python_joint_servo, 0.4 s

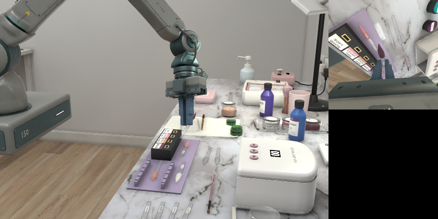R joints -15 42 4 97 -37 49 -25, 597 70 99, 11 -41 -91, 92 -30 24, 8. Torso joints 482. Base. Camera 783 -959 440, -23 93 -28, 97 23 -1
arm.servo_j([-0.260, 0.728, 0.062, 1.700, -0.653, 0.855, -0.433])
arm.gripper.move(0.008)
torso.move(0.482)
base.move(0.000, 0.000, 0.000)

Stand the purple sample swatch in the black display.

arm.servo_j([-0.210, 0.541, -0.003, 1.977, -0.584, 0.435, -0.125])
arm.gripper.move(0.000)
